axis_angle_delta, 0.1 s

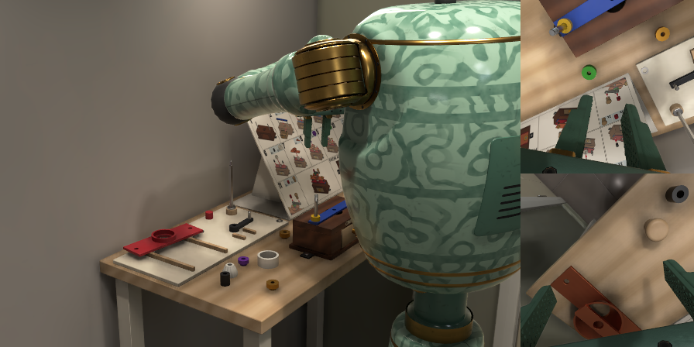R 446 -332 111, 1 0 -100, 14 99 0, 106. L 459 -34 212, 12 -4 -99, 32 95 0, 30. Base. Camera -888 939 697, 81 -49 -32, -52 -85 0

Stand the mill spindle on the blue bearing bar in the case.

right position: 0.0 0.0 0.0
left position: 3.7 3.6 -0.3; rotation: -0.23 -0.56 -0.80 5.0
base: 0.0 0.0 0.0
